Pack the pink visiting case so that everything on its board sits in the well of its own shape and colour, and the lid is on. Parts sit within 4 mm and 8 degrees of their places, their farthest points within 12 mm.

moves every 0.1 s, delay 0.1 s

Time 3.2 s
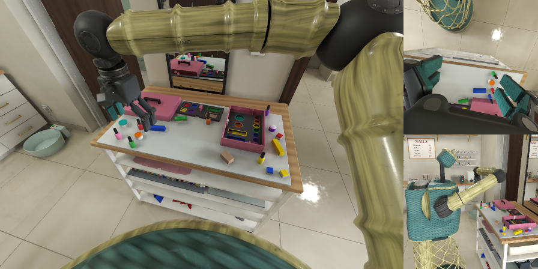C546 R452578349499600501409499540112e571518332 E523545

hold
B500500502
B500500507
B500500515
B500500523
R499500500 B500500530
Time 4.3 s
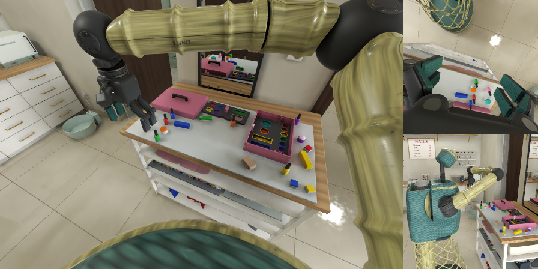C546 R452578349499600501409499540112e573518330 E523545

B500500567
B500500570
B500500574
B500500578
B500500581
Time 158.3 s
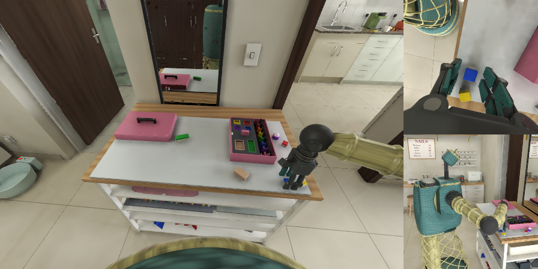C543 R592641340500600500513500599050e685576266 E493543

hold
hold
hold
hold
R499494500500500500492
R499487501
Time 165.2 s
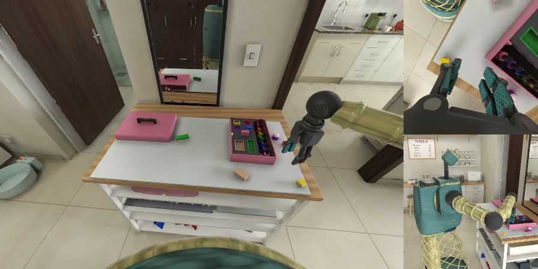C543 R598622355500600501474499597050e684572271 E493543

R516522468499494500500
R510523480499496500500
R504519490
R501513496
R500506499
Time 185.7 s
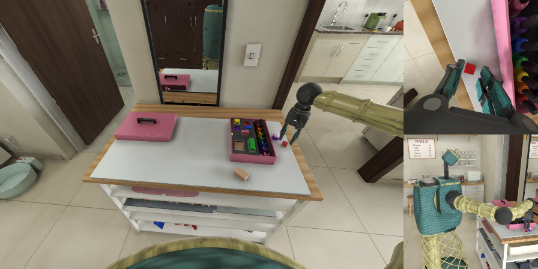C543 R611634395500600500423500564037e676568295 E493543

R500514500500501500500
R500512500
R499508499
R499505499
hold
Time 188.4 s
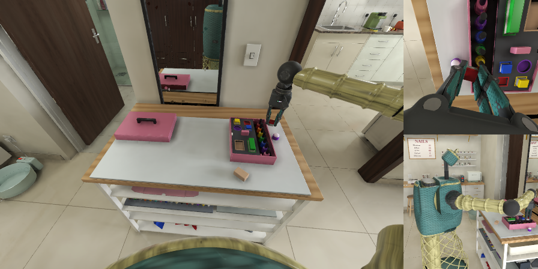C543 R590618411500600499408501540025e663559317 E493543

R460506528501485500500
R464510525501486501500e473502530
R473513519501489501500e480507522
R482516513501493500500
R491514507501497500500
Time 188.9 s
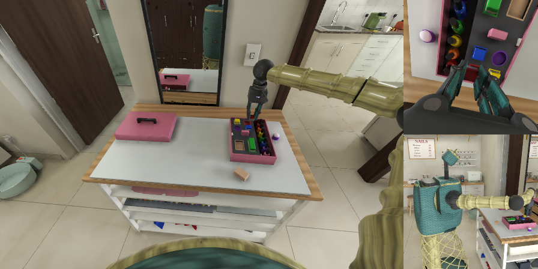C543 R571622425500600499401500514025e648558335 E493543

R496510502
R499504500
hold
R500500500500499500500
hold
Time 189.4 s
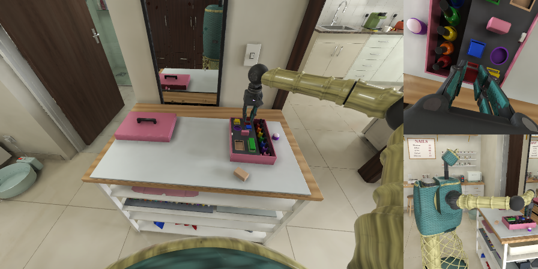C543 R568627428500600500401500512025e646560337 E493543

R500499499500500500500
R499499499
R500501500
R500504500
R501505500
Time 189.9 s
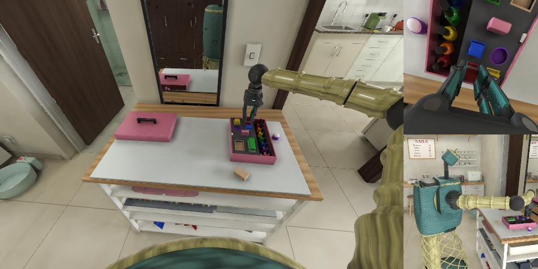C543 R568627428500600500401500511025e646560337 E493543

R500504499
R500504499
R499504500
R499504500
R500504499
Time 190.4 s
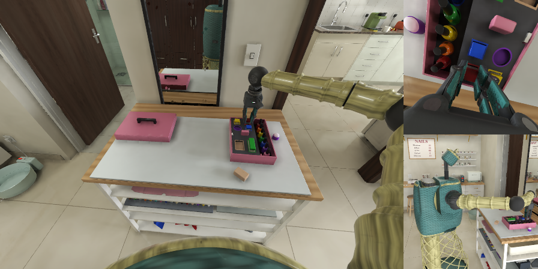C543 R569629428500600500401500511025e646561337 E493543

R500506499
R500505500
hold
hold
R499500500500500500510
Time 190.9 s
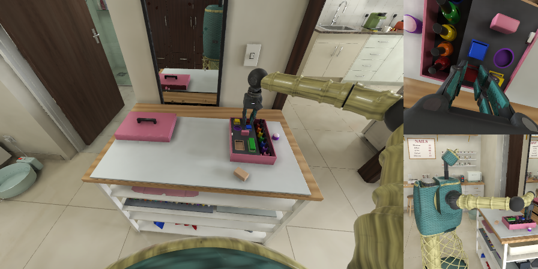C543 R569631428500600500401500511025e646561337 E493543

R499500500500500500507
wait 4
R500499500
hold
hold
hold
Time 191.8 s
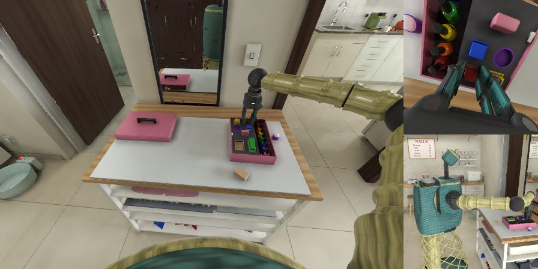C543 R569631428500600500401500511032e646561337 E493543

R499494499
R500488499
R503483498500503500500
R507482496500507500526
R511485494500512500500
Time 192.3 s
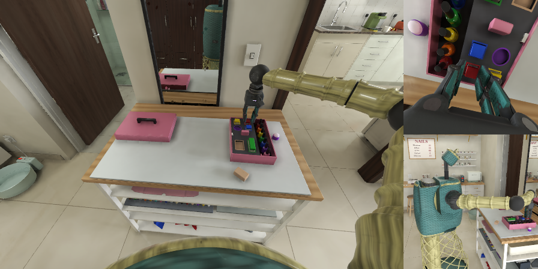C543 R570626427500600500401500514032e647560336 E493543

R515490492500516500500
R518494491500517500500
R519496490500518500500
R518497490500518499500e513502486
R518498491500518499500e512503487
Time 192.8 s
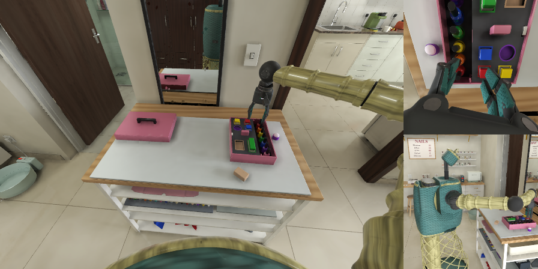C543 R579622422500600500410500543058e653558330 E493543

R518499491499518500500e512504487
R518500491499518500500
R518500490500518500500
R518500490500518500500
R518500491500517500500
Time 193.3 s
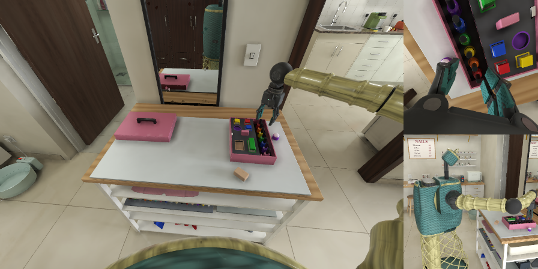C543 R589622417500600500430500571058e660559322 E493543

R518501491500517499500
R518502491500518499500
R518502491500518500500
R517504491500517500500
R516507491500516500500
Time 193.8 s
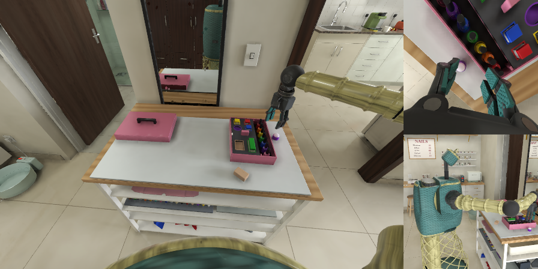C543 R599623412500600500457500590058e665560314 E493543

R513509492500514500500
R511510494500511500500
R506510497500506500500
R503509498499503500500
R500505499
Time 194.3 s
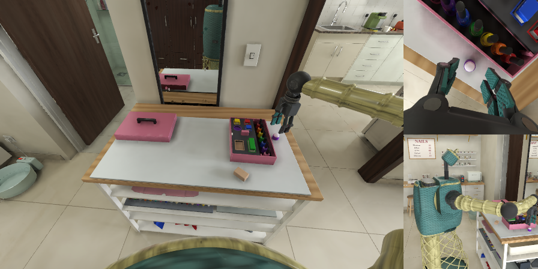C543 R605628409500600500476500597058e669563308 E493543

hold
hold
hold
R500504499
R500510499
R500517500
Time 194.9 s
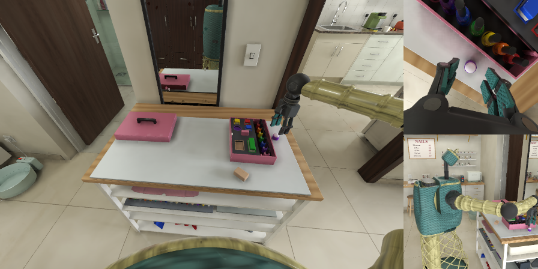C543 R605630409500600499476501597058e669563308 E493543

R499521500
R499520500e500508501
R499516500501500500500e500508501
R500510500
R500506499
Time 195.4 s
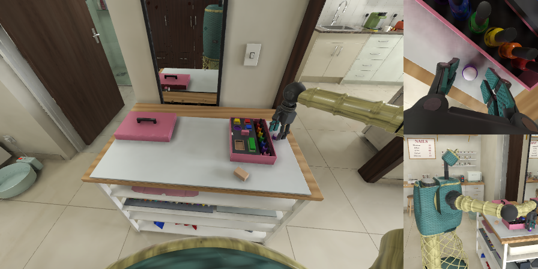C543 R605639409500600500476500597058e669566309 E493543

hold
R499500500
R499499500500500500468
hold
hold
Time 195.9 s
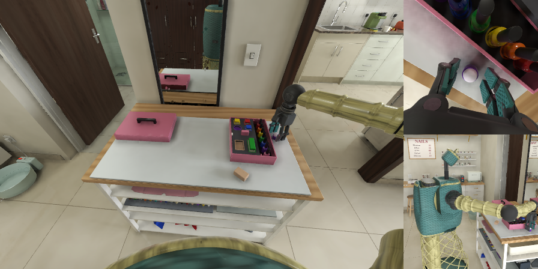C543 R605641409500600500476500597047e669567309 E493543

hold
hold
hold
R499494500500500500493
R499487500500500499504
R500475499
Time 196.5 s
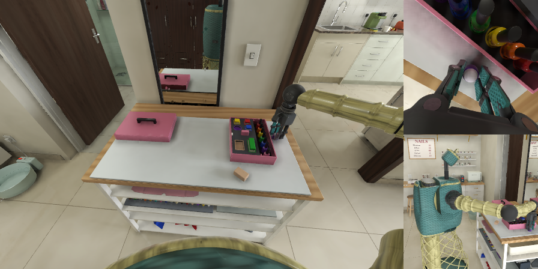C543 R605641409500600500476500597031e669566309 E493543

R499466499
R494462500500501500500
R486464502500503500500
R472471504500506500500
R458479506499508500500e484491523
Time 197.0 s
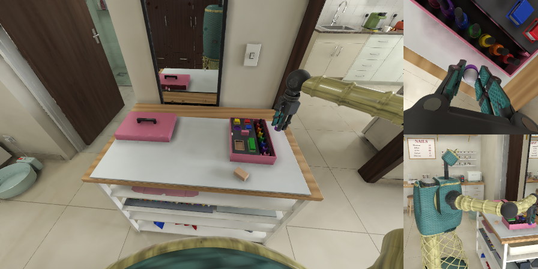C543 R603624409500600500478500598031e668561309 E493543

R449488507499509500500e478491530
R446495507500510500500e476491531
R446498507501510500500e475491530
R447500506500510500500e473494531
R449504506500510500500
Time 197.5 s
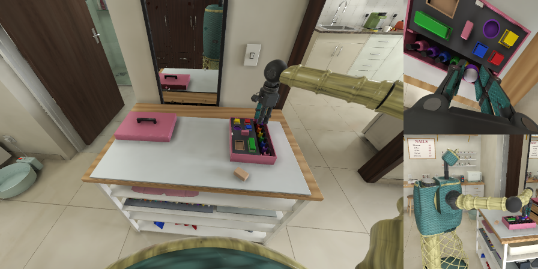C543 R577618413500600500496500600031e657556325 E493543

R453509506500509500500
R463514504500507500500
R474516503501505501500
R486514502
R494511500
